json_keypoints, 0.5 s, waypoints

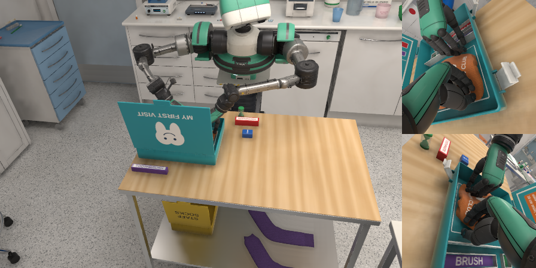R 503 -219 840, 2 4 -100, 30 95 4, 12, tips 15 33 125, 21 60 125, 4 60 125, -13 61 122, -27 63 109. L 513 -86 828, -2 9 -100, -21 97 9, 3, tips 15 -37 124, 21 -55 124, 4 -56 124, -12 -52 122, -28 -54 109. Base. Camera 1669 159 1739, -76 -20 -62, -20 98 -6
{"right": {"points": [501.2, -223.7, 960.3, 498.6, -234.6, 839.8, 508.3, -204.1, 841.1], "thumb": [15.4, 33.4, 124.6], "index": [21.1, 60.5, 125.2], "middle": [4.3, 60.4, 125.2], "ring": [-12.6, 61.1, 121.8], "little": [-27.4, 63.2, 109.3]}, "left": {"points": [515.2, -97.4, 947.0, 510.6, -75.2, 828.6, 515.4, -97.6, 826.5], "thumb": [14.8, -37.2, 124.0], "index": [20.9, -54.5, 124.1], "middle": [3.8, -56.0, 124.3], "ring": [-12.5, -52.3, 121.7], "little": [-27.9, -54.3, 109.4]}, "base": [0.0, 0.0, 0.000]}

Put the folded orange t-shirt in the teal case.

{"right": {"points": [501.6, -209.1, 955.3, 502.1, -207.7, 834.3, 511.6, -178.0, 838.8], "thumb": [15.5, 33.6, 124.6], "index": [21.1, 59.8, 125.4]}, "left": {"points": [515.2, -97.2, 944.5, 510.1, -73.6, 826.3, 515.2, -98.0, 823.8], "thumb": [15.0, -37.7, 123.8], "index": [21.2, -56.4, 124.9], "middle": [3.8, -56.5, 124.5], "ring": [-12.4, -51.5, 121.7], "little": [-27.9, -53.3, 109.4]}, "base": [0.0, -0.1, 0.000]}
